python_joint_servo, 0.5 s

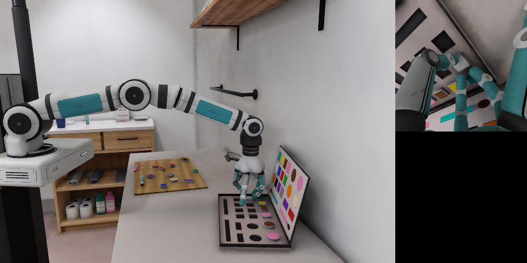R joints -12 71 41 0 68 9, 780 157 36, 0 0 -100, 100 5 0, 26, tips 0 -20 147, 112 -37 130, 13 18 147, -13 17 147, -112 -36 130. Torso joints 663. Base. Camera 717 -851 474, -12 97 -20, 99 12 -2
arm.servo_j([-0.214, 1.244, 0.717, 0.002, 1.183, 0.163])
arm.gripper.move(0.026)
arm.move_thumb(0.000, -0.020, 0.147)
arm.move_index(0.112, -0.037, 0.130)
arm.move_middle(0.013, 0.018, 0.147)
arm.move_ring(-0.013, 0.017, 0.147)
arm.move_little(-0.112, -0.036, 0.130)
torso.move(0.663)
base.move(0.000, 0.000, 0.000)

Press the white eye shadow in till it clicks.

arm.servo_j([-0.213, 1.232, 0.725, 0.001, 1.186, 0.154])
arm.gripper.move(0.007)
arm.move_thumb(0.000, -0.010, 0.146)
arm.move_index(0.113, -0.037, 0.129)
arm.move_middle(0.007, 0.008, 0.147)
arm.move_ring(-0.007, 0.009, 0.147)
arm.move_little(-0.114, -0.037, 0.129)
